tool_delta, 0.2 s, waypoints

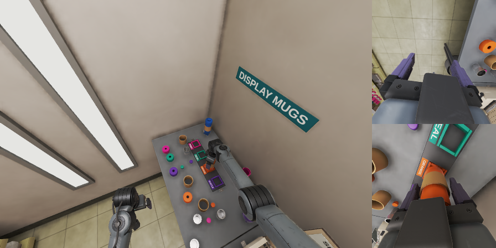R 169 882 435, 0 100 0, 50 0 87, 77. L -231 788 142, 0 100 0, 97 0 25, 94. Base. Head -15 48. Camera 1798, 0 75 67, 100 0 0

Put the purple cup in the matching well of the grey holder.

R500500488500500505500 L500500500
